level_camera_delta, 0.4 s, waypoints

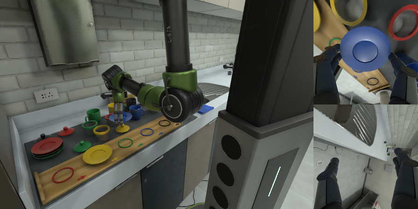R 510 229 1046, 17 52 83, 11 -85 51, 126, tips 0 -75 146, 12 74 147, -12 74 147. L -191 368 721, -1 100 0, -8 0 100, 108, tips 0 63 146, 12 -63 147, -12 -63 148. Base. Camera 482, 0 39 92, 100 1 0

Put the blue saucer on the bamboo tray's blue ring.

R500499500500500500500i500500500m500500500 L624549491500508499486t500484502i500514502m500514502 B500500500
